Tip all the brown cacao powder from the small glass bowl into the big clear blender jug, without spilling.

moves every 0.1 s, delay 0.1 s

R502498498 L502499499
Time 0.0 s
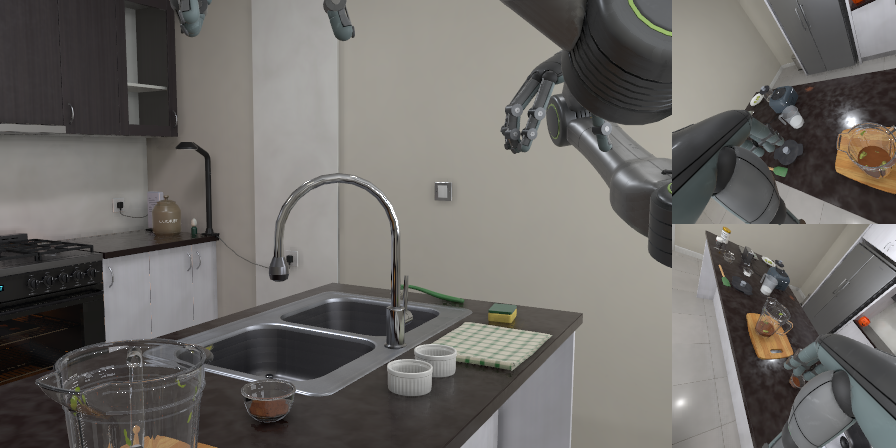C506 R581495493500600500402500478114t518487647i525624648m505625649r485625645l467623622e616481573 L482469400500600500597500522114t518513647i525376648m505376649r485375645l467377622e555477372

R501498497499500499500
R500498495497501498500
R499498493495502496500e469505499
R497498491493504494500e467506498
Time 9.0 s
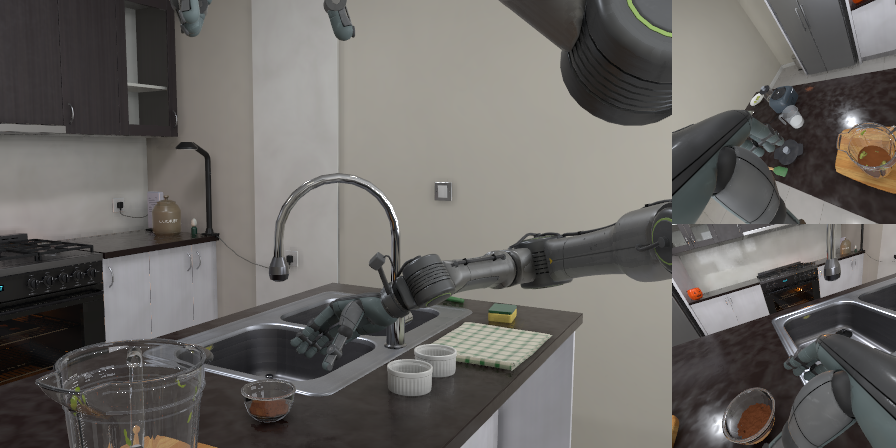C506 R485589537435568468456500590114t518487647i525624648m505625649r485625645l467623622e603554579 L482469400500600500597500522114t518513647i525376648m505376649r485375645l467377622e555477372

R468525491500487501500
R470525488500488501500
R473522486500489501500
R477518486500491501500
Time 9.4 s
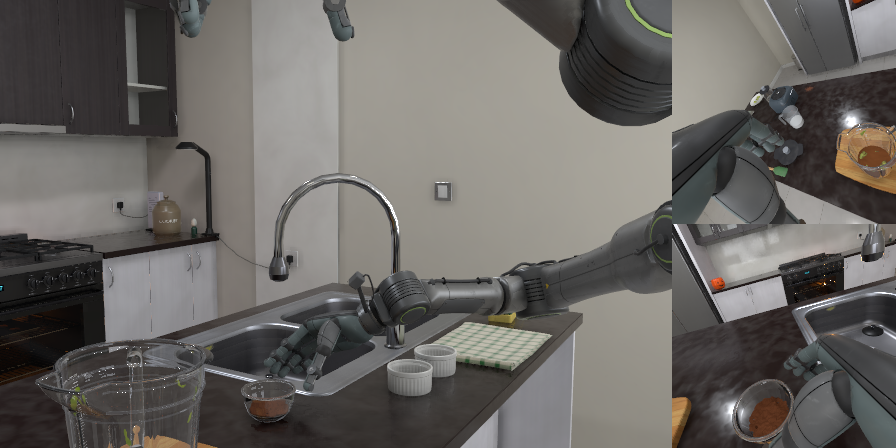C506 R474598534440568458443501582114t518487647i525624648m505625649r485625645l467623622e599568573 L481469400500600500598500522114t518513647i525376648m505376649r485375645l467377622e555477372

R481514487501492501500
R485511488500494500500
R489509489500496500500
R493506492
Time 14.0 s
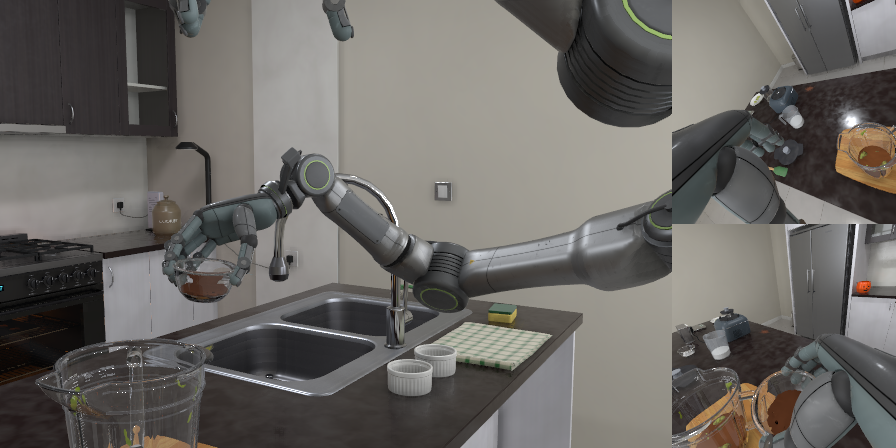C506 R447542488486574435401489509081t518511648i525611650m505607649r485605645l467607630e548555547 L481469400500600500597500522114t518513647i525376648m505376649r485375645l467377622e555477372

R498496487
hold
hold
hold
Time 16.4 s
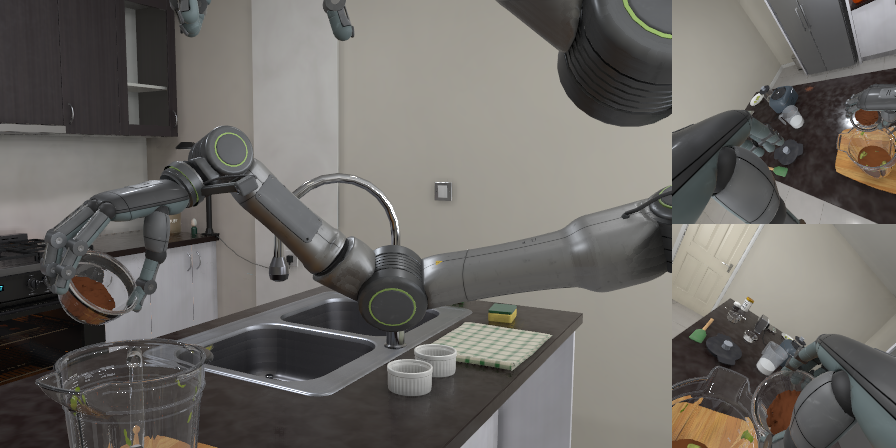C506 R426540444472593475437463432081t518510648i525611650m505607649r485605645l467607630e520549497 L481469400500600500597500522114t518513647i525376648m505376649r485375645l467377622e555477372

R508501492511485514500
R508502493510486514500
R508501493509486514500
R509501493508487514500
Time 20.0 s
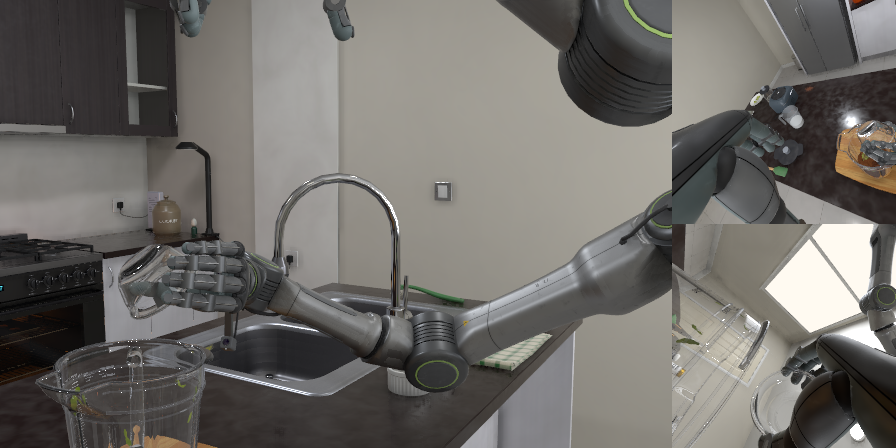C506 R442539442425481436566490425080t519511648i525610650m505607649r485605645l467606630e539580515 L481469400500600500597500522114t518513647i525376648m505376649r485375645l467377622e555477372

hold
R502498498
hold
hold
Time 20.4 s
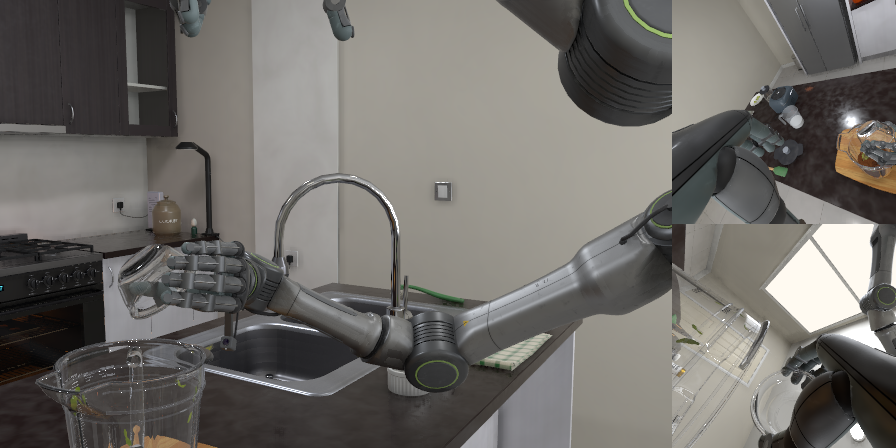C506 R442539442425481436566490425080t519511648i525610650m505607649r485605645l467606630e539580515 L481469400500600500598500522114t518513647i525376648m505376649r485375645l467377622e555477372

R501497501501502496500
R500495505501504490500
R498493511500507482500
R497491515498510477500
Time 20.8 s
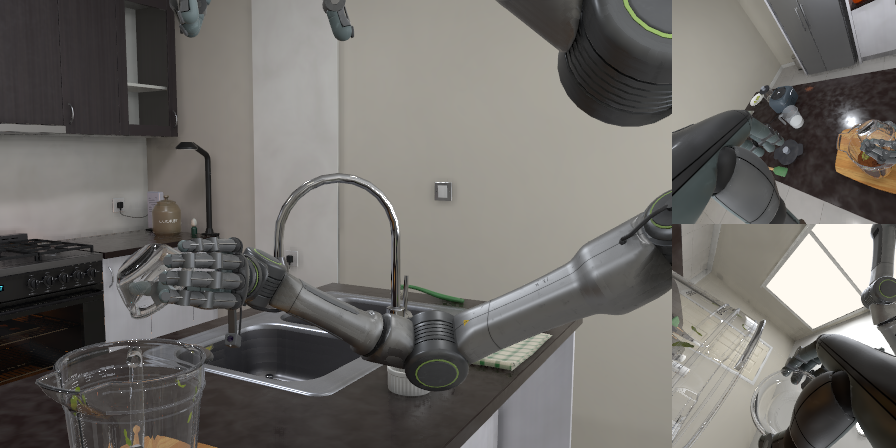C506 R441539443422486438563487424080t519511648i525610650m505607649r485605645l467606630e539580515 L481469400500600500598500522114t518513647i525376648m505376649r485375645l467377622e555477372

R497491520495513473500
R496490522493514471500
R497491526490514470500
R497492527487514471500
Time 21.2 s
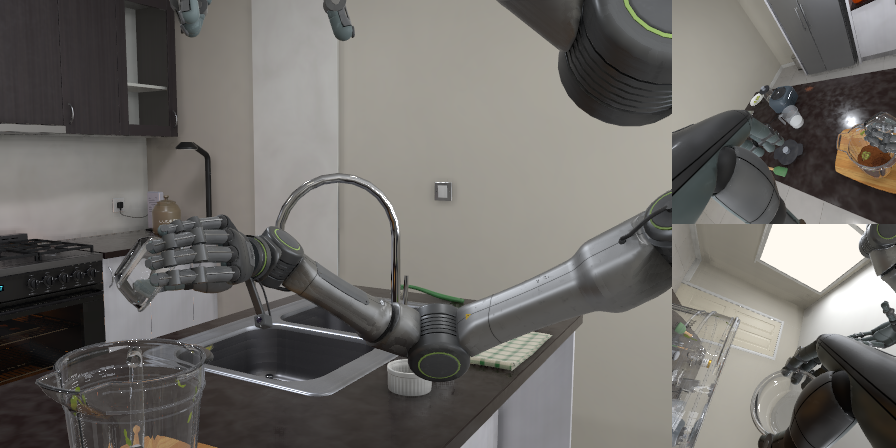C506 R439537450414510451543465417080t519511648i525610650m505607649r485605645l467606630e541579522 L482469400500600500598500522114t518513647i525376648m505376649r485375645l467377622e555477372

R499495530484515472500
R501497531483515474500
R502499533482515475500
R504501533481514477500
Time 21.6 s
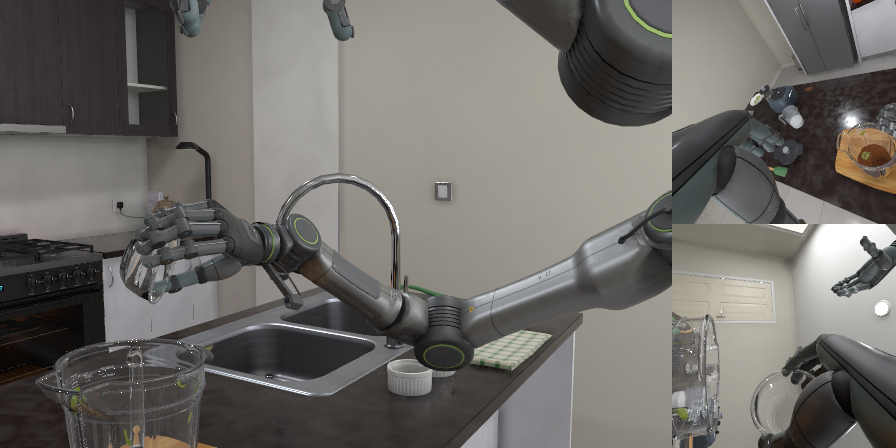C506 R438537461413531462514441421080t519511648i525610650m505607649r485605645l467606630e545577530 L481469400500600500598500522114t518513647i525376648m505376649r485375645l467377622e555477372

R506504534481513478500
R507507534481513480500
R509509535482513481500
R510511534482513482500
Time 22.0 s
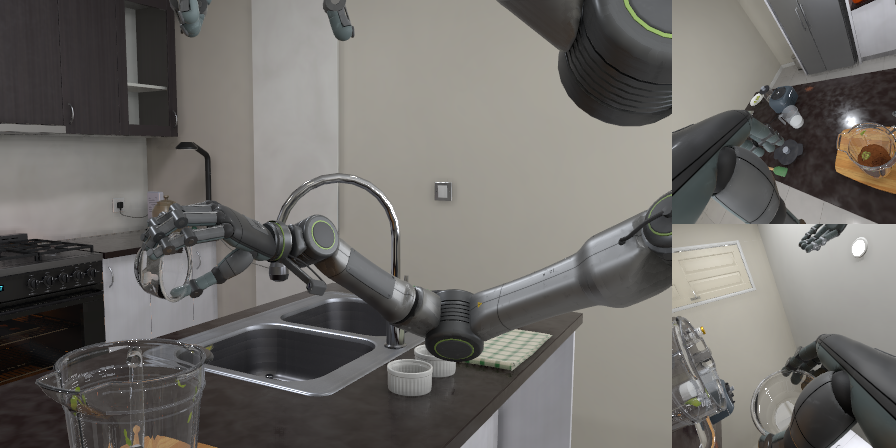C506 R439540474417546467484425436080t519511648i525610650m504607649r485605645l467606630e551576539 L481469400500600500598500522114t518513647i525376648m505376649r485375645l467377622e555477372

R512513535482514482500
R513516535482514482500
R514518536482514482500
R515521537482514482500
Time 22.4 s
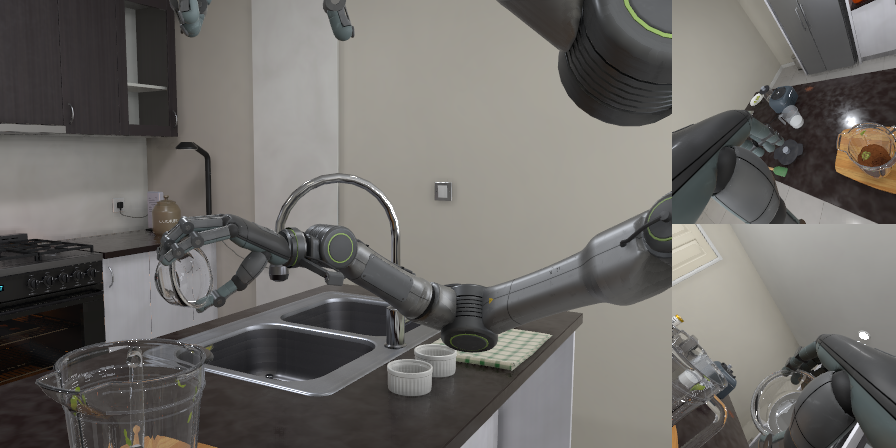C506 R443546486423556469459420457080t519511648i525610650m504607649r485605645l467606630e560575548 L482469400500600500598500522114t518513647i525376648m505376649r485375645l467377622e555477372

R516524537482514482500
R517526536481515483500
R519529537481516482500
R521532538480517481500
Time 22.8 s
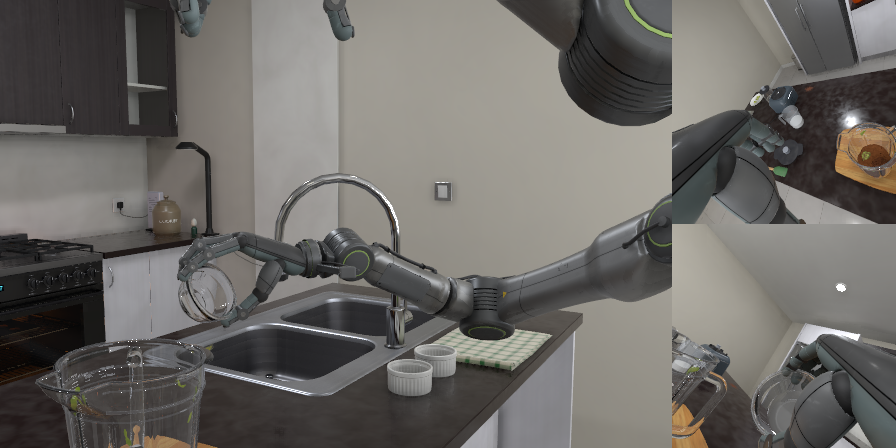C506 R448555499431564467437424483080t518511648i525610650m504607649r485605645l467606630e570573557 L482469400500600500598500522114t518513647i525376648m505376649r485375645l467377622e555477372

R522537540479519480500
R524541541477521479500i500494501r500497500
R524545540476522478500
R524547537475523478500
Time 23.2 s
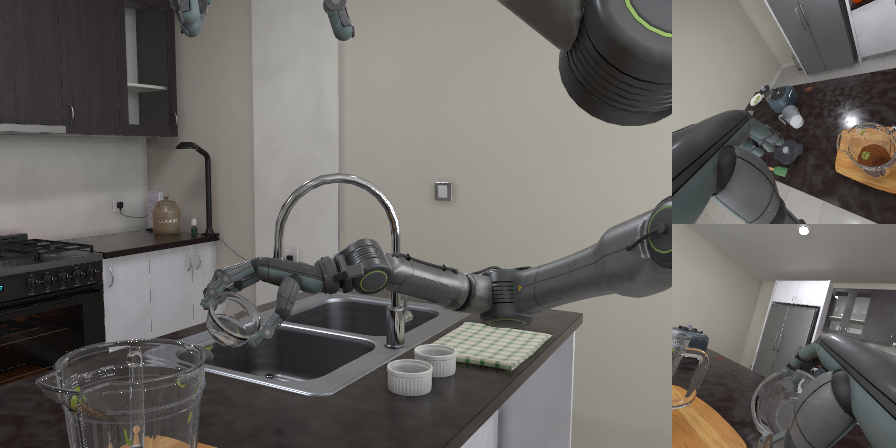C506 R456569512439571464421441517080t518511648i525610650m504607649r485604645l467606630e581570565 L482469400500600500598500522114t518513647i525376648m505376649r485375645l467377622e555477372

R522547533475524479500
R521547528474524480500
R517545522474524482500
R514542516475523485500
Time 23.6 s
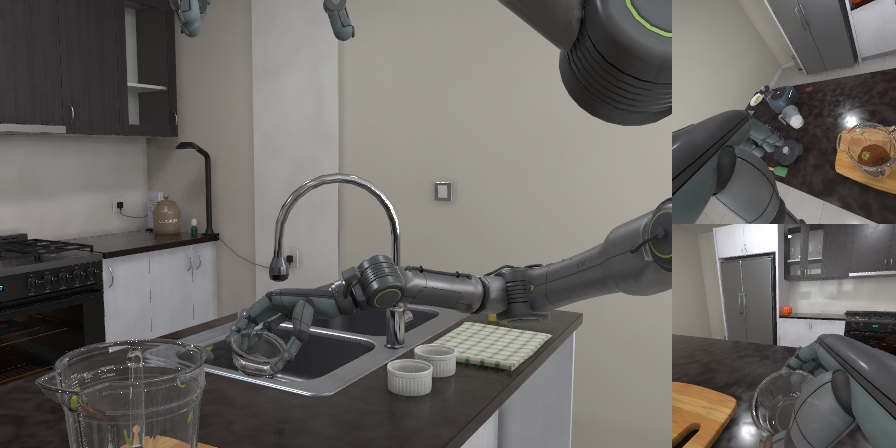C506 R463585523446573458420471553080t518511648i525610650m504607649r485604645l467606630e589569569 L482469400500600500598500522114t518513647i525376648m505376649r485375645l467377622e555477372

R511536511479520488500
R508531507484516492500
R505525504489511495500
R503521501
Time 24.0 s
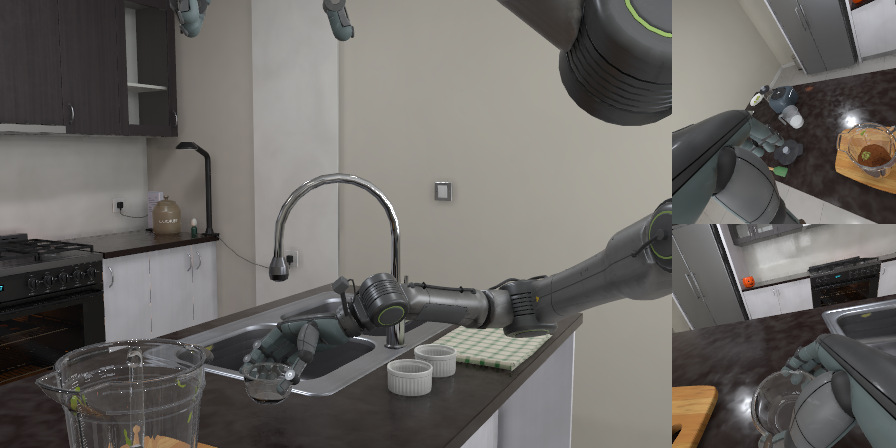C506 R466598527445569453432496573080t518511648i525610650m504607649r485604645l467606630e592575567 L481469400500600500598500522114t518513647i525376648m505376649r485375645l467377622e555477372

R502517500
R502514499
R502509500
R502504500
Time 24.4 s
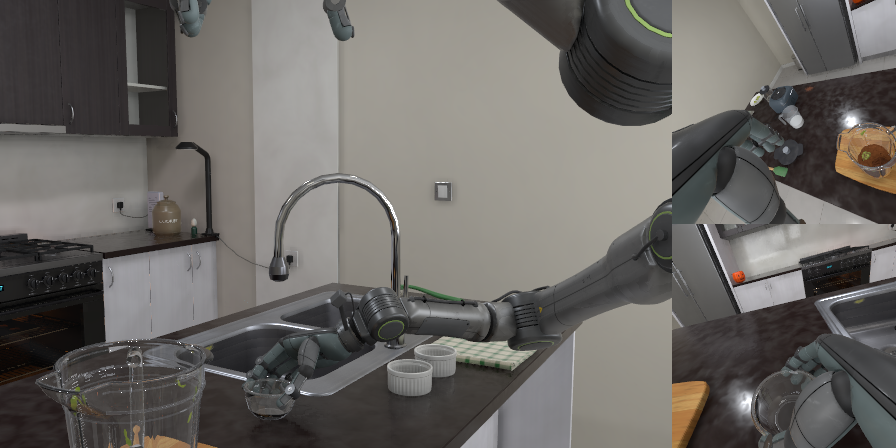C506 R466604527444568452435500576080t518511648i525610650m504607649r485604645l467606630e593581564 L481469400500600500597500522114t518513647i525376648m505376649r485375645l467377622e555477372

hold
hold
hold
R501498500
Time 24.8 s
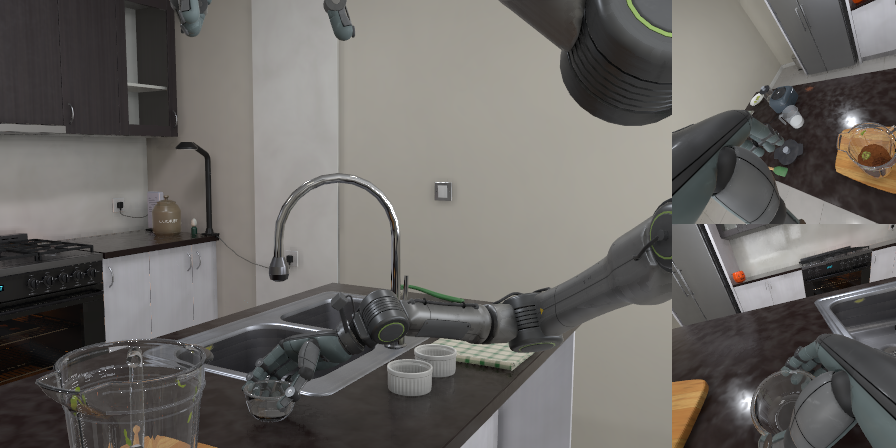C506 R466605527444568452435499576080t519511648i525610650m504607649r485604645l467606630e594582564 L482469400500600500597500522114t518513647i525376648m505376649r485375645l467377622e555477372

hold
hold
hold
hold
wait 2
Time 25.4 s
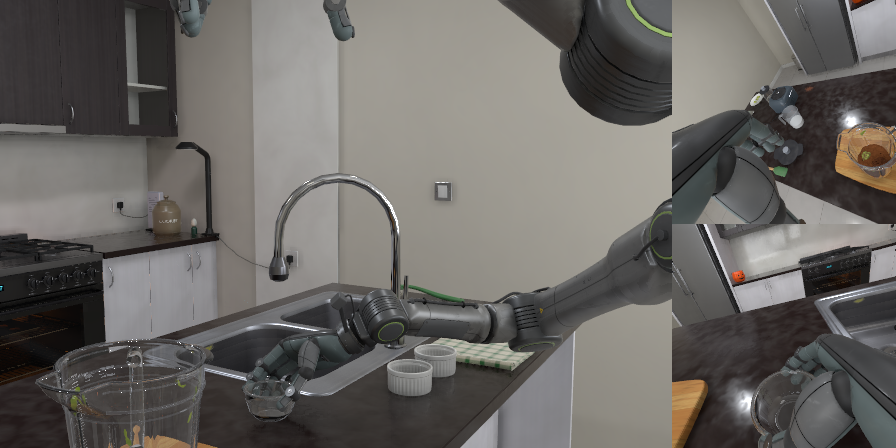C506 R466605528444568452435500576081t519510648i525610650m504607649r485604645l467606630e593581564 L482469400500600500598500522114t518513647i525376648m505376649r485375645l467377622e555477372

hold
Rt500518499i499494501m501491500r501499500
Rt500508500i500497500m500496500r500499500
Rt500499500i501500500m499500500r500501500
Ri500501500m500501500l500501500
Rr500501500
Rt499500500i499501500m500501500r500502500l500502500
Rt500499500i500502500m500502500r500503500l500502499
Rt500494500i500506500m500506500r500507500l500505498
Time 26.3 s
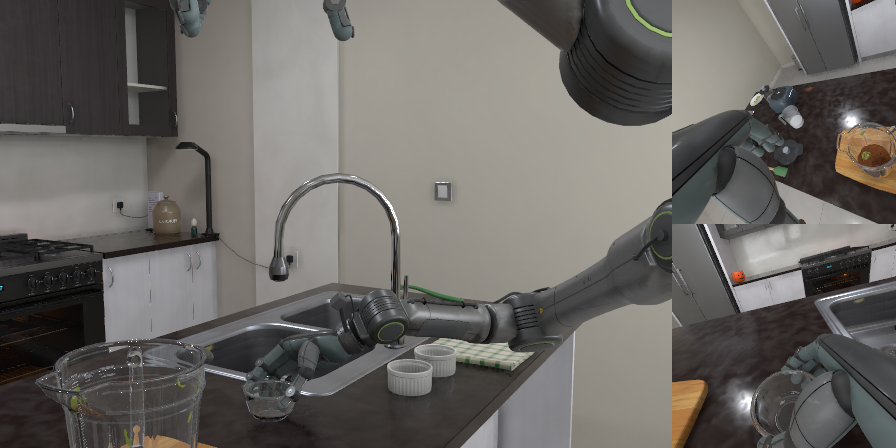C506 R466605528444568452435500576085t518508648i525612650m504609649r485606645l467607630e593581564 L482469400500600500598500522114t518513647i525376648m505376649r485375645l467377622e555477372

Rt500485500i500507500m500508500r500510500l500508497
Rt500483500i500506500m501510500r500511500l500511495
Rt500489500i500506499r500509500l500509496
Rm500503500l499507497
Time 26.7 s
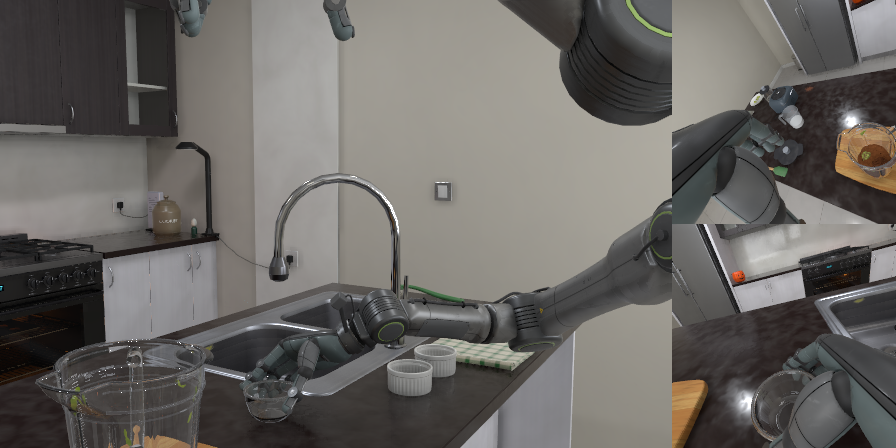C506 R466605528444568452435500576110t518492648i525621650m505619649r485617645l468614627e593581564 L482469400500600500598500522114t518513647i525376648m505376649r485375645l467377622e555477372

Rt500499500m500502500r500503500l499506497
R504496501t500496499m500504500r500505500l499506497
R507493503
R511485507m500503500
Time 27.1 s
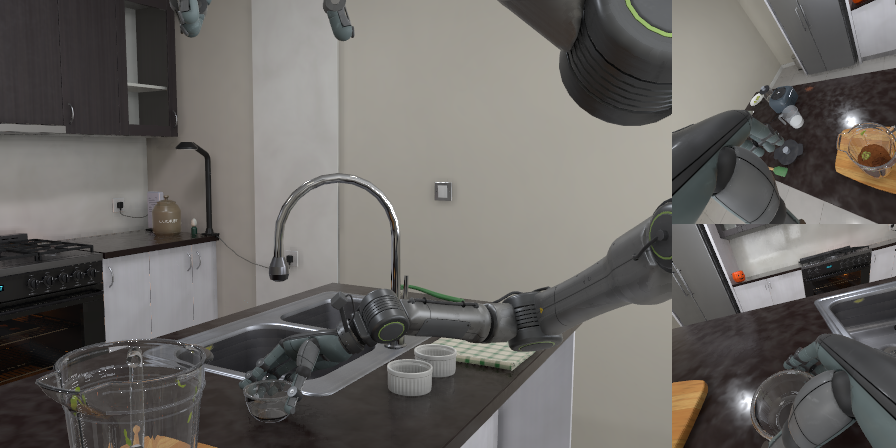C506 R467604528444568452435500576114t518489647i525624648m505623649r485623645l467620624e594581564 L481469400500600500598500522114t518513647i525376648m505376649r485375645l467377622e555477372

R514476510
R516464512
R516454513
R514446510
